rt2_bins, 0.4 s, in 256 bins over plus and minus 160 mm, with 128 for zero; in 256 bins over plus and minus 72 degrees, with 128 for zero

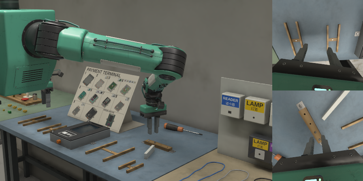R 536 -295 72, 0 0 -100, -95 30 0, 22. L 366 287 121, 0 1 -100, -26 -97 -1, 60. Base. Camera -654 -1344 638, 70 68 -23, 70 -72 0

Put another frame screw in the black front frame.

0 130 125 112 128 128 130 203 128 128 128 128 128 128 116 128 128 128
